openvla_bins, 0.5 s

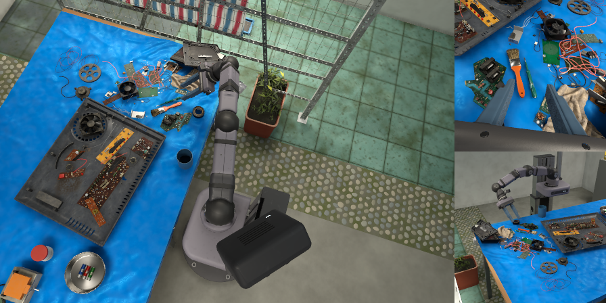R -195 -271 1493, -76 29 59, -9 -94 34, 56. Camera 2151, 7 -34 -94

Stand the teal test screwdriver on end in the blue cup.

128 125 138 130 132 129 49
